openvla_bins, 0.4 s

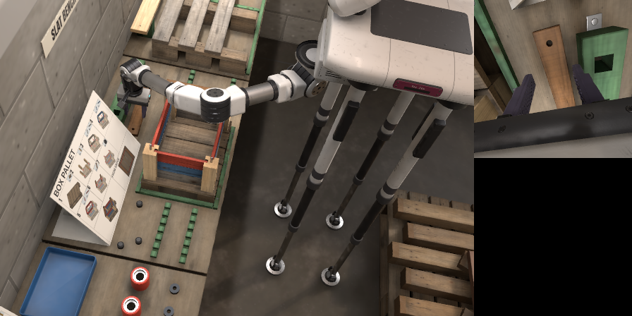R -380 -169 1927, -11 57 81, -98 -18 -1, 55. Base. Camera 1583, 12 -57 -81

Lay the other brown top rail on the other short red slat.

126 132 131 128 125 126 128 128 128 128
